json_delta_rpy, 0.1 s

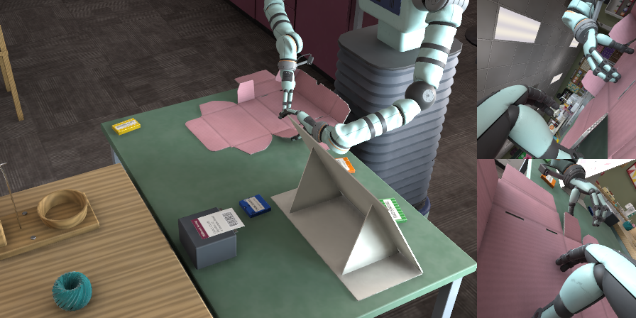R 432 -9 815, 0 0 -100, 59 81 0, 81, tips 13 -8 104, 18 87 105, 4 85 106. L 530 152 843, 37 -66 -65, -14 65 -74, 66, tips 13 0 104, 18 -78 105, 3 -78 105. Base. Camera 1421 1503 1901, -37 -71 -59, -88 47 0

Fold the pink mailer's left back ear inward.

{"left": {"position": {"x": -0.4, "y": -5.7, "z": 4.0}, "rotation": {"roll": 4.1, "pitch": -0.3, "yaw": -1.0}, "grip": 0.79}}
